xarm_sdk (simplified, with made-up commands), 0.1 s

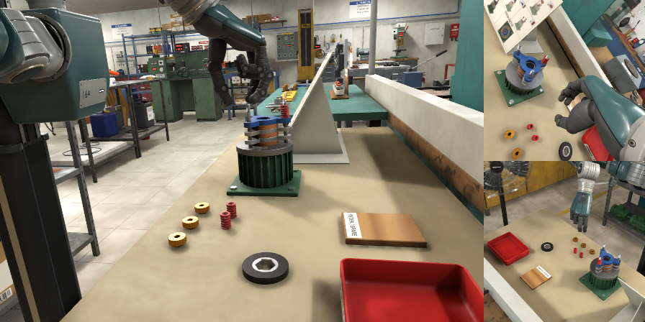R 450 -200 207, -1 0 -100, 91 42 0, 26, tips 15 26 124, 24 68 125, 7 67 125, -10 40 66, -22 39 60. Base. Camera 484 -772 264, -6 96 -28, 100 5 -7
arm.set_servo_cartesian([449.9, -199.7, 207.0, -179.8, -0.3, 115.1])
arm.set_gripper_position(232)
arm.move_thumb(14.7, 26.3, 124.0)
arm.move_index(24.3, 67.6, 125.2)
arm.move_middle(6.5, 67.5, 124.7)
arm.move_ring(-10.0, 39.9, 66.1)
arm.move_little(-21.7, 38.9, 59.9)
base.move(0.0, 0.0, 0.0)

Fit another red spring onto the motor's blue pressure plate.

arm.set_servo_cartesian([428.5, -233.1, 170.7, -179.3, -0.3, 115.1])
arm.set_gripper_position(231)
arm.move_thumb(14.9, 26.0, 124.0)
arm.move_index(24.3, 66.8, 125.2)
arm.move_middle(6.0, 67.1, 124.6)
arm.move_ring(-10.1, 40.2, 65.9)
arm.move_little(-21.5, 39.7, 59.2)
